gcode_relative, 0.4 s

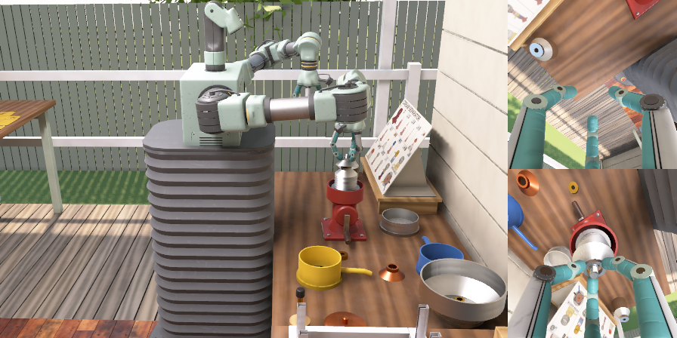R 451 1 275, 0 0 -100, -50 87 0, 26, tips 0 -20 146, 23 11 146, -15 9 145. L 337 333 349, 0 0 -100, -11 -99 0, 55, tips 0 36 147, 31 -17 147, -31 -18 146. Base. Camera 211 -1627 861, -4 93 -36, 100 4 -1

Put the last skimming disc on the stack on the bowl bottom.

T1 G91 G1 X-0.6 Y0.0 Z-18.2 A0.0 B0.0 C0.0 S10.6
T1 M100 (middle) -1.0 -0.1 0.3
T2 G91 G1 X0.0 Y0.0 Z0.0 A0.0 B0.0 C0.0 S55.6
